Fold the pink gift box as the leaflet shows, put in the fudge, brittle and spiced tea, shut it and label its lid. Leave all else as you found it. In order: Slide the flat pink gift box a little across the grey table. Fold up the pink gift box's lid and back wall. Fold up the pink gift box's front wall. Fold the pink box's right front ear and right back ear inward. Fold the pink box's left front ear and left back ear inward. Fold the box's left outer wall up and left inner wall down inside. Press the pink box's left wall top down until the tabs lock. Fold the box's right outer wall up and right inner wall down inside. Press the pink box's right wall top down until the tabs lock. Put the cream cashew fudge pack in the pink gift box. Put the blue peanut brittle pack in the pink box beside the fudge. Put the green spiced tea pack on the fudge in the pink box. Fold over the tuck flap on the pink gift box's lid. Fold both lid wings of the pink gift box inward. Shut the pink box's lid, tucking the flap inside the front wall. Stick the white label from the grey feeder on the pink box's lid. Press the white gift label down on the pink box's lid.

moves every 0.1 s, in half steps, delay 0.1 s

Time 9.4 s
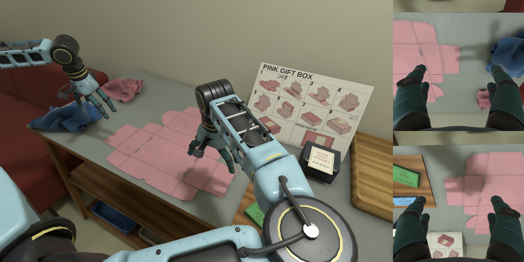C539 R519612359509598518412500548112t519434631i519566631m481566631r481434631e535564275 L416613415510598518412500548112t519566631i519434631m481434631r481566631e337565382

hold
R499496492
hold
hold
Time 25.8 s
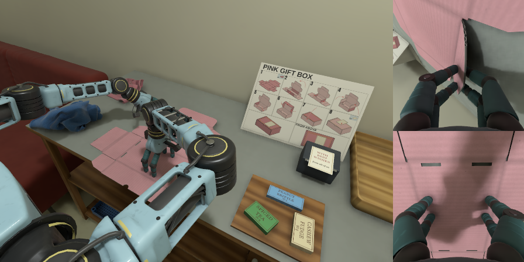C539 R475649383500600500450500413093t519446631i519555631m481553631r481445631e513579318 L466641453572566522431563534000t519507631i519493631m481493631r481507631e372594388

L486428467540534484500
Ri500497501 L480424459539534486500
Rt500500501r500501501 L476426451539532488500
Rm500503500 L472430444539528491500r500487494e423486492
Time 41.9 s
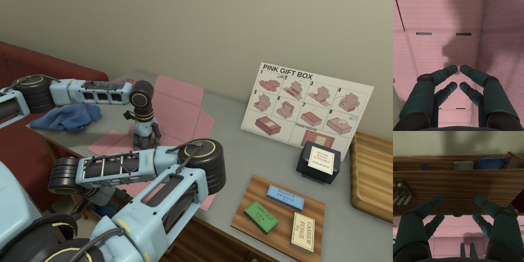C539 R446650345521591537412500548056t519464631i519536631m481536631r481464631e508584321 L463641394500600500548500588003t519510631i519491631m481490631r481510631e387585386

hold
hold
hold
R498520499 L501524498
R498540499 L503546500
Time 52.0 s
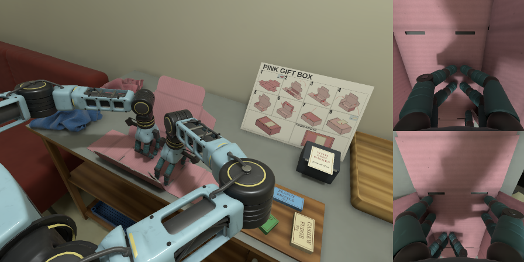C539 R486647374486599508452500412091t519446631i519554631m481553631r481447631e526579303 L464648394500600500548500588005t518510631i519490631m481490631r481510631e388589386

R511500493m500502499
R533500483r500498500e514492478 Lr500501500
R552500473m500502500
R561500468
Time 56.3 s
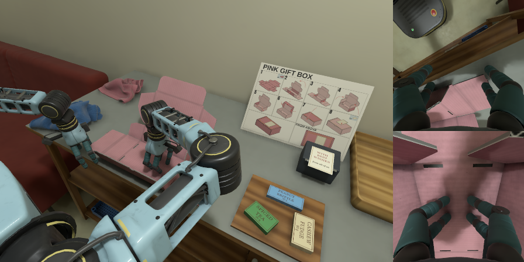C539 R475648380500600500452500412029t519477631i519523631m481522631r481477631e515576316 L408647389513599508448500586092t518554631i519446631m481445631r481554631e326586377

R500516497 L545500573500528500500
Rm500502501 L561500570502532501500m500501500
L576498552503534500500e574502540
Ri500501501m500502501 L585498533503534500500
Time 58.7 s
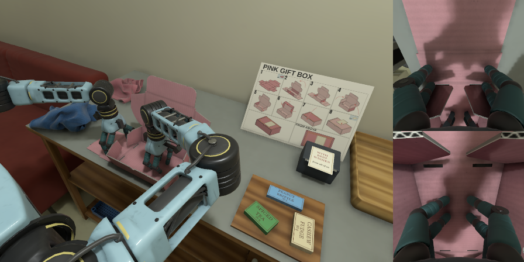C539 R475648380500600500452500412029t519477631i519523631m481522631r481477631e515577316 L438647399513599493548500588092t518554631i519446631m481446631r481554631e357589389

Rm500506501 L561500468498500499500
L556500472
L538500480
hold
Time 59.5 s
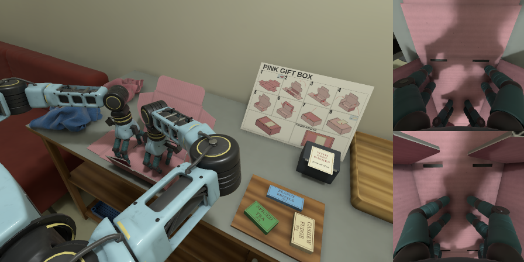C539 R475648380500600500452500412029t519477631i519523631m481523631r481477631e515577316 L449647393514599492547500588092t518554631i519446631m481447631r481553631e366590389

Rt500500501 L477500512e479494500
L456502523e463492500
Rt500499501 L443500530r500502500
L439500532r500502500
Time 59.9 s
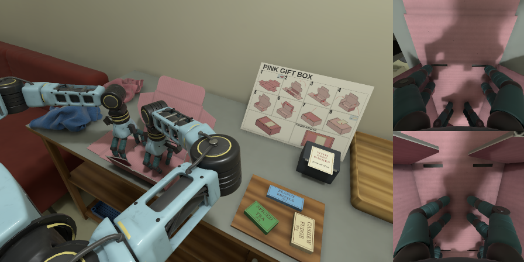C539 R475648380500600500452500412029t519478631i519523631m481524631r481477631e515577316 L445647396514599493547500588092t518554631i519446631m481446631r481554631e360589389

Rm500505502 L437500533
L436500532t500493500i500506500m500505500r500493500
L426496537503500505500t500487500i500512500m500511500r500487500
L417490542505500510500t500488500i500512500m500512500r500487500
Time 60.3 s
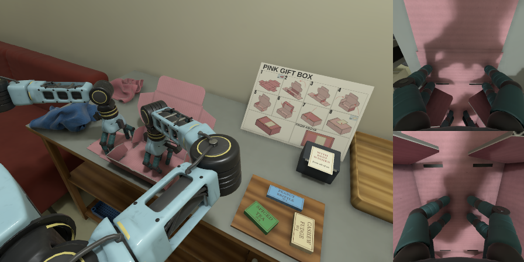C539 R475648380500600500452500412029t519478631i519523631m481523631r481477631e515577316 L433647402514599493547500588086t518550631i519448631m481448631r481552631e350589388

L411486545507500514500t500488500i500512500m500511500r500487500
L410488547507500514500t500488500i500512500m500511500r500487500e454480487
Rt500498501 L417490545507500514500t500494500i500512500m500512500r500489500
Ri500504502 L422494541505500515500t500495500i500505500m500510500r500495500
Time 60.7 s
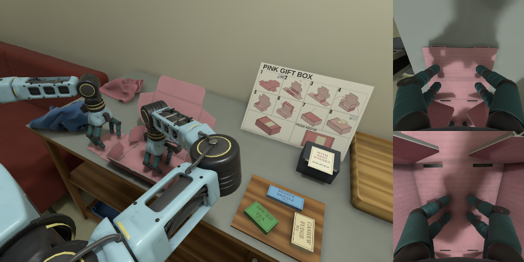C539 R475648380500600500452500412029t519478631i519523631m481523631r481477631e515577316 L416645411507600497547500588056t519535631i519463631m481461631r481536631e340586385

L425496538507500516500t500497500i500505500m500505500r500496500
L430496535507500516500r500497500
Rt500498500 L454498523t500493499i500512498m500510498r500489498
L480498512503500505500t500497499i500504499m500505499r500496499
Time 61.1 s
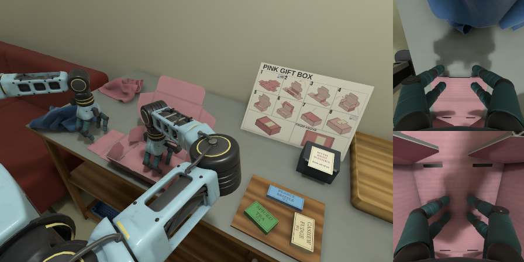C539 R475648380500600500452500412029t519477631i519523631m481523631r481477631e515577316 L403644418498600501547500588046t519531631i519469631m481468631r481531631e335585383

L496500502t500501500i500499500m500501500r500501500
Ri500505501 Lm500496501
hold
L503502500m500498500
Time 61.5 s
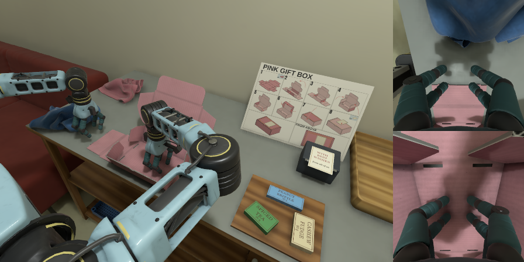C539 R475648380500600500452500412030t519476631i519523631m481523631r481477631e515577316 L401644419497600502547500588044t519530631i519470631m481471631r481529630e335584383

R500518497 L502512501
Rt499499500 L503524503
L502528501
L503524500
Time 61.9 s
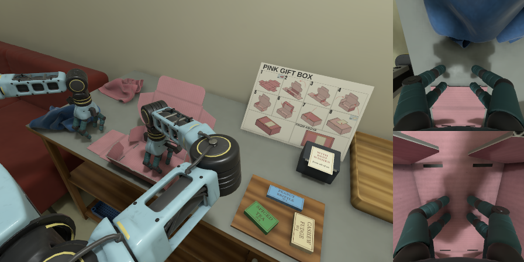C539 R475648380500600500452500412030t518476631i519523631m481523631r481477631e515577316 L402646419497600502547500588045t519531631i519470631m481470631r481530631e336586383

Rm500505501 L501516498
L503506500
L508502497
Rt501500500m500504501 L514500493
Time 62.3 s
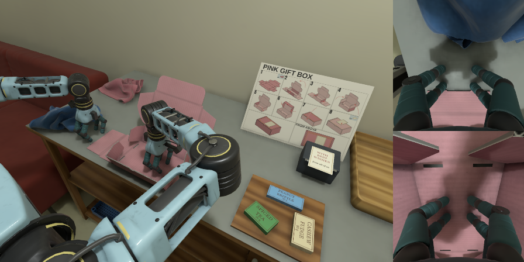C539 R475648380500600500452500412031t518476631i519523631m481524631r481477631e515577316 L402649419497600502547500588045t519531631i519470631m481469631r481530631e336586383

Rt501500501 L519500490
L519500490
L514500493
L510498495
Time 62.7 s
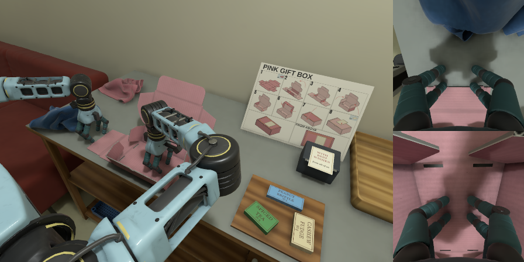C539 R475648380500600500453500412031t519477631i519523631m481524631r481477631e515577316 L404649418497600502547500588045t519531631i519470631m481470631r481530631e338587384

L510486495
L512470495r500500501
L519452490m500499501
L529442485r500501501
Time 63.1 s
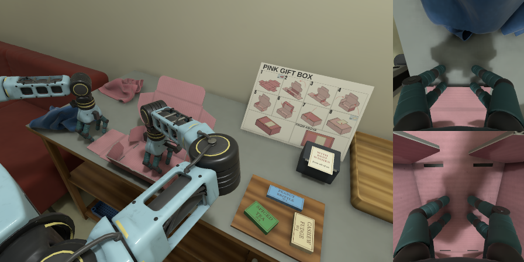C539 R475648380500600500453500412031t519477631i519524631m481524631r481477631e515577316 L404646418496600502547500588045t519531631i519470631m481469631r481530631e338585384

Rm500503501r500498500 L541442477e522476511
Rm500503502 L553446472
Rt499500500 L566460467
Rm500503502 L563476467
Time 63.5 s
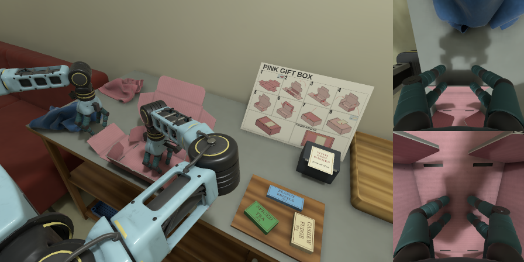C539 R475648380501600500453500412031t519476631i519523631m481523631r481476631e515577316 L410634415497600503548499588045t519531631i519470631m481470631r481530631e342581386

Rt499501500r500501500 L525500487
L475518513r500502501
L440526530
Ri500503501m500503501 L433530535
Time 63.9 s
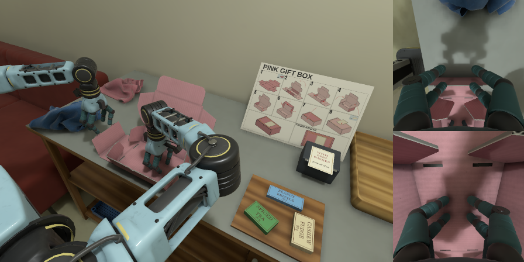C539 R475648380500600500452500412031t519476631i519523631m481523631r481477631e515577316 L412633414498600502548499588045t519531631i519470631m481469632r481530631e341582386

R501520496t500501500 L445540527
Rt500501500 L464552517m500500499r500500499
Rm500502501 L490548505497500492500
L512532495492500482500
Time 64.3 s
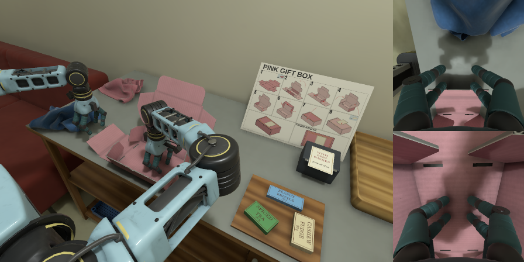C539 R475648380500600500452500412031t519476631i519524631m481524631r481477631e515577316 L403641418497600501548500588045t519531631i519470631m481469631r481531631e336584384

Rt500502500 L529508485488500477500r500499500
L537490479488500480500
L544478477490500484500
L548470475493500486500t500495500i500505500m500505500r500495500
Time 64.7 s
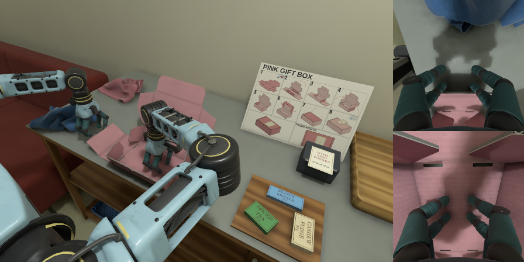C539 R475648380500600500452500412031t519477631i519524631m481524631r481477631e515577316 L408642416510599494547500588045t519531631i519470631m481469631r481531631e335586383

L550458472e516488509
Ri500502501m500502501 L550450469498500496500t500495500r500495500e524482512
Rm500501501 L551446468t500497500i500504500m500504500r500496500
L554448467t500496499i500507499m500507499r500493499
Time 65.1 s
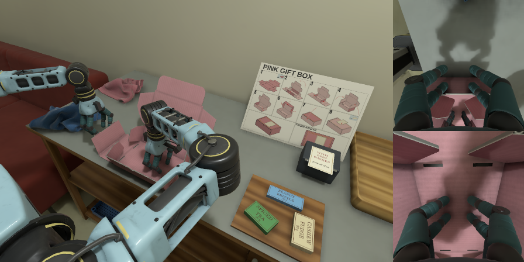C539 R475648380500600500452500412031t519477631i519524631m481524631r481477631e515577316 L417634411515599492547500588036t519526631i519474631m481473631r481527631e339583385

L558452466t500490497i500516496m500515496r500485496
Rt499502500 L561458463t500487496i500520493m500520494r500479493
L566468459t500502501i500496501m500498501r500503501
L569478459m500490503
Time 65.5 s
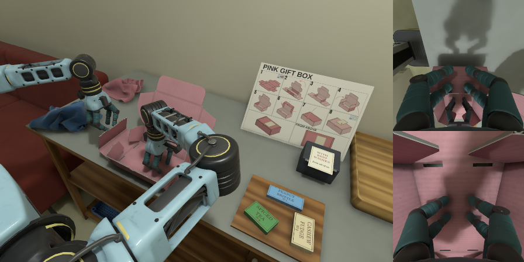C539 R475648380500600500452500412031t518477631i519524631m481523631r481477631e515577316 L427626404515599492547500588009t519515628i519489627m481487627r481511627e347581388

Ri500501501 L570488458m500485505
L566496459m500488503r500508502e553494511
L546500471m500491502e537494506
Lt500501500m500493501r500501500
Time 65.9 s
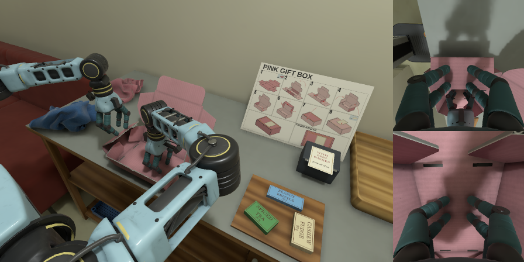C539 R475648380500600500452500412030t518477631i519523631m481523631r481477631e514577316 L439623397515599492547500588030t519523631i519477631m481475632r481524631e357580390

Rr500501500
Lm500498500
Rt500502499m500501501 Lm500499500
Rt500502499 L496500505m500501500
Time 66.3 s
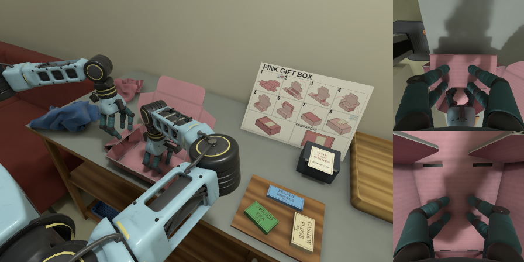C539 R475648380500600500452500412030t518477631i519523631m481523631r481477631e514577316 L441623396515599492547500588032t519524631i519476631m481472632r481524631e357580390

Rt500502500 L467494520
Rt500500501 L436488538m500502500
Rt500499501 L415490551m500503499
Rt500498500 L409494554m500504499
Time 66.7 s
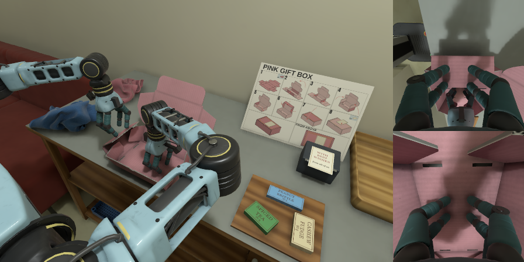C539 R475648380500600500452500412028t518479631i519523631m481523631r481476631e515577316 L433622400515598492547500588032t519524631i519476631m481472632r481524631e349580388

L412486551
Rt501498500r500502500 L423474544m500503499
Rt501498501 L451476529m500502500e471488488
Rr500503501 L478488513m500501500e487486494
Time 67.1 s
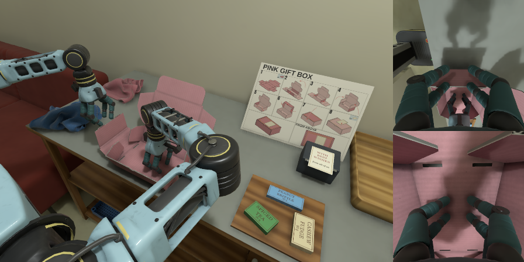C539 R475648380500600500452500412029t519477631i519523631m481523631r481476631e515577316 L418619409516598492547500588032t519524631i519476631m481476631r481524631e340579385

Ri500502502 Le500492500
hold
hold
hold
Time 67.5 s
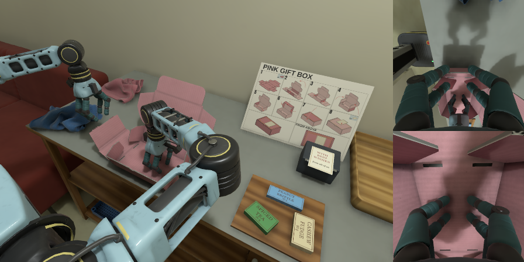C539 R475648380500600500452500412030t519477631i519523632m481523631r481477632e515577316 L416618410515599492547500588032t519524631i519476631m481476631r481524631e339578385

Rr500503500
hold
Rt499499500 L502500501
Ri500501501
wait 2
R503476497t500496500i500505501m500505501r500499500 L496504505487474500500t500512500i500487500m500487500r500512500
R505434494500502500500m500505500r500499499e506462490 L489508509474448499500t500517500i500483500m500483500r500517500
R512396492500518500500t500498500i500504500m500503500r500498500 L485508511466430500500
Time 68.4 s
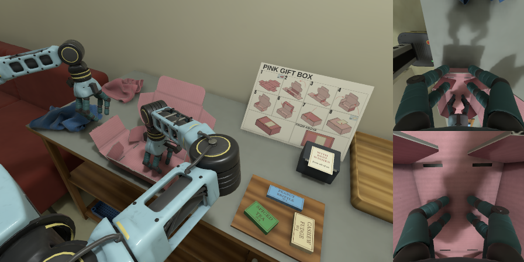C539 R476646380500600500452500412035t518474631i519525632m481525632r481477632e515574316 L416619411516598489539504592043t519530631i519471631m481471631r481529631e339579385

R519386484500538500500i500500499m500500499r500498500 L482506508464426498500i500491500
R530396481500560500500r500498500 L484506507464426498500
R537414479500576500500t500501500 L484510510464426498500e481504492
R539446479500586500500 L485516511464426498500
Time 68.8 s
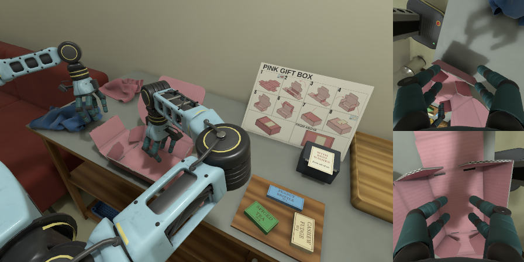C539 R479627378500600501431500428037t518473631i519526632m481526631r481475631e518566310 L413620413525594476494526596065t518541631i519460631m481460631r481540631e336581384

R537474479500590500500 L482522511464428498500
R537492479497590500500e515486476 L479530509464428498500
R535498480497588500500 L478534507464428498500
R535498480500588500500 L478536507464426498500
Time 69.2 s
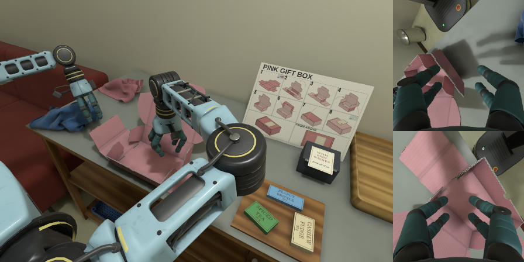C539 R486622374500600500403500476036t518474631i519526631m481526631r481474631e522562305 L410624415538587470453546575066t519541631i519459631m481460631r481541631e331583381

R534502479500588500500 L480540504467430498500
R533524480500588500500 L487548497476448498500
R530544481500582500500e513510485 L494552492486470498500
R522540487500554500500 L498540490493486499500
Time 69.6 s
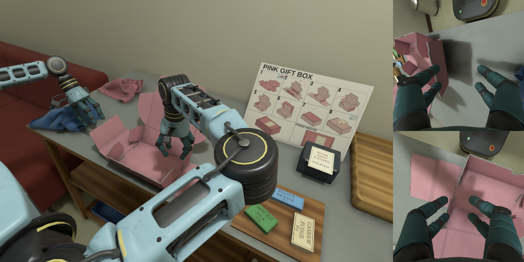C539 R492624371500600500405500531036t518474631i519526631m481526631r481474631e525563301 L408632416551581472430558542066t519541631i519459631m481460631r481541631e325586377

R511520493500526500500
hold
hold
hold
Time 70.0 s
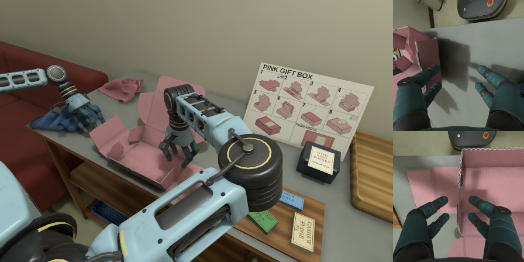C539 R494628370500600500412500548036t518474631i519526631m481526631r481474631e525563300 L407636415552581472429559538066t519541631i519459631m481460631r481541631e324586376

hold
hold
hold
L501496496
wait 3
